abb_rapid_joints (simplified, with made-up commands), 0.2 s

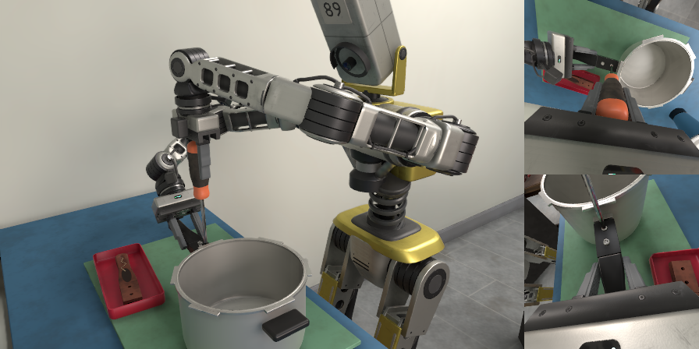R joints 78 53 -90 93 -53 55 -69, 461 -124 122, -3 74 -67, 100 3 0, 40. L joints 110 -1 -85 63 -74 102 -109, 458 -50 317, 0 0 -100, -7 100 0, 35. Torso joints 456. Base. Camera 766 728 611, -47 -81 -35, -86 52 -3
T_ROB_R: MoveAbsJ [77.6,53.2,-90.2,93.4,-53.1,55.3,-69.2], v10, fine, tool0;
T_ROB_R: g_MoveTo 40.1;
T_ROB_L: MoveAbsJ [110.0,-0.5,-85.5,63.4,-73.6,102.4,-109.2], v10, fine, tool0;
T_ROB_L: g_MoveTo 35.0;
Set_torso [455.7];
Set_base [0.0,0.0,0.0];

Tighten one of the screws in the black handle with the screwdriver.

T_ROB_R: MoveAbsJ [77.6,53.3,-90.2,93.4,-53.1,55.2,-69.2], v10, fine, tool0;
T_ROB_R: g_MoveTo 30.1;
T_ROB_L: MoveAbsJ [110.2,-0.5,-85.3,63.3,-73.5,102.6,-109.6], v10, fine, tool0;
T_ROB_L: g_MoveTo 25.1;
